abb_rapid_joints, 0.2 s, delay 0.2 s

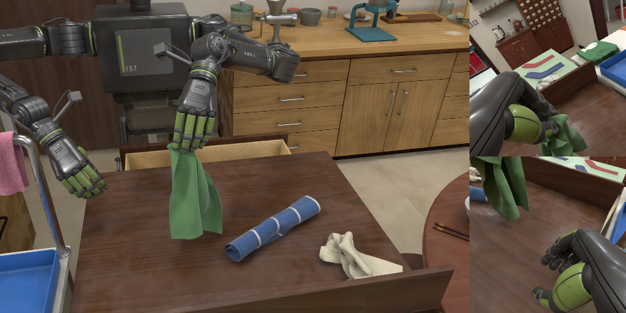R joints 105 55 -119 108 87 -24 51, 511 -136 886, -8 50 -86, 97 24 4, 34, tips 15 23 124, 21 71 125, 4 72 126, -13 72 121, -27 74 109. L joints 87 30 -67 88 55 -64 53, 636 53 1045, 25 -30 -92, -94 14 -30, 0, tips 15 -36 126, 21 -51 126, 3 -50 127, -13 -47 122, -27 -49 109. Torso joints 333. Base. Camera 1383 11 1496, -82 17 -54, 20 98 1
T_ROB_R: MoveAbsJ [105.4,55.1,-119.0,107.6,87.0,-23.7,50.8], vmax, fine, tool0;
T_ROB_R: g_MoveTo 33.6;
T_ROB_R: Set_thumb [14.9,22.7,124.2];
T_ROB_R: Set_index [20.9,70.9,125.0];
T_ROB_R: Set_middle [4.0,71.7,125.8];
T_ROB_R: Set_ring [-12.7,72.2,121.2];
T_ROB_R: Set_little [-27.0,74.2,109.0];
T_ROB_L: MoveAbsJ [87.0,29.7,-66.8,88.1,54.8,-63.9,53.1], vmax, fine, tool0;
T_ROB_L: g_MoveTo 0.0;
T_ROB_L: Set_thumb [14.5,-35.7,126.0];
T_ROB_L: Set_index [20.7,-51.2,125.9];
T_ROB_L: Set_middle [3.2,-50.2,127.3];
T_ROB_L: Set_ring [-12.9,-46.7,121.8];
T_ROB_L: Set_little [-27.3,-49.4,109.4];
Set_torso [333.1];
Set_base [0.0,0.0,0.0];

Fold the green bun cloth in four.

T_ROB_R: MoveAbsJ [96.4,53.2,-111.6,99.4,104.0,-19.1,35.3], vmax, fine, tool0;
T_ROB_R: g_MoveTo 33.8;
T_ROB_R: Set_thumb [15.0,22.3,124.2];
T_ROB_R: Set_index [21.0,70.6,125.0];
T_ROB_R: Set_ring [-12.7,72.1,121.3];
T_ROB_R: Set_little [-27.0,74.0,109.0];
T_ROB_L: MoveAbsJ [88.7,30.6,-65.6,90.4,57.3,-67.6,53.7], vmax, fine, tool0;
T_ROB_L: Set_thumb [16.0,-53.1,120.9];
T_ROB_L: Set_index [20.2,-44.1,123.5];
T_ROB_L: Set_middle [4.1,-43.4,124.1];
T_ROB_L: Set_ring [-12.9,-46.5,121.7];
T_ROB_L: Set_little [-27.2,-49.3,109.4];
Set_base [-0.2,0.0,0.0];
